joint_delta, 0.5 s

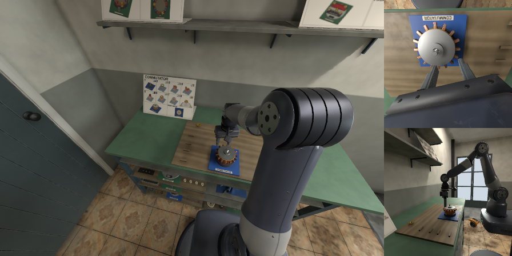R joints -13 30 91 0 59 -3, 479 96 124, 0 0 -100, -27 96 0, 52. Torso joints 513. Base. Camera 19 171 690, 68 15 -72, 22 -98 0

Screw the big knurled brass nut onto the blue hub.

R442663252497584223500
